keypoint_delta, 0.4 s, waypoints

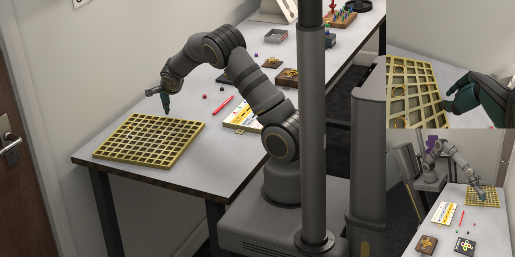R -188 941 1768, -8 99 7, -22 -8 97, 6, tips 13 26 104, 13 52 105, 5 37 62. Base. Camera 1844, -5 50 86, 99 11 0

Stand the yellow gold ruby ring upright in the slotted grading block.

R451505512514499479520503489t499500500i500499500m500500499 B500500500
